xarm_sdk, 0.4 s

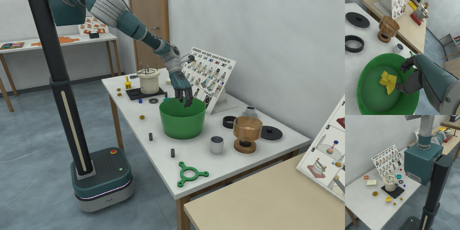R 397 -565 885, -1 -1 -100, 1 -100 1, 37, tips 15 21 124, 24 72 126, 6 72 125, -10 41 66, -22 39 60. Base. Camera -42 -1395 1333, 36 80 -48, 90 -43 -4
arm.set_servo_cartesian([396.8, -565.0, 885.2, 179.6, 0.8, 0.6])
arm.set_gripper_position(324)
arm.move_thumb(14.9, 20.8, 124.4)
arm.move_index(23.8, 72.4, 125.6)
arm.move_middle(6.1, 72.4, 125.1)
arm.move_ring(-10.1, 40.6, 65.7)
arm.move_little(-21.6, 39.0, 59.7)
base.move(0.0, 0.0, 0.0)

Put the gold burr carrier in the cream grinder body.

arm.set_servo_cartesian([396.4, -564.8, 922.2, 179.7, 1.0, 0.5])
arm.set_gripper_position(323)
arm.move_thumb(15.1, 20.9, 124.4)
arm.move_index(23.8, 72.2, 125.7)
arm.move_middle(6.3, 72.9, 125.4)
arm.move_ring(-10.1, 40.6, 65.8)
arm.move_little(-21.3, 39.0, 59.7)
base.move(-0.1, 0.0, 0.0)
